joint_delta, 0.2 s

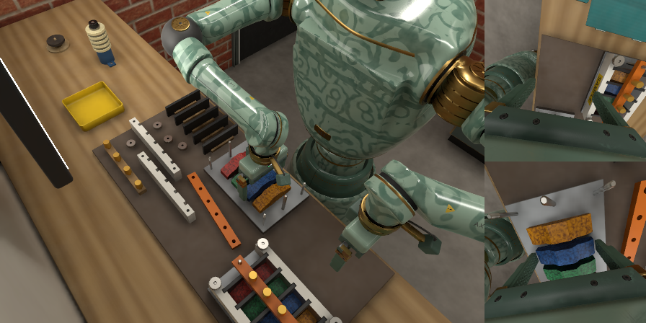R joints 100 11 -101 106 -123 95 -22, 402 13 850, 0 0 -100, 100 0 0, 110. L joints 108 68 -91 128 133 -113 8, 404 282 955, 0 0 -100, 100 -1 0, 110. Torso joints 252. Base. Camera 737 325 1597, -37 -43 -82, -76 65 1

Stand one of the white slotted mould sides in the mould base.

R531509519508527521484500 B500500500
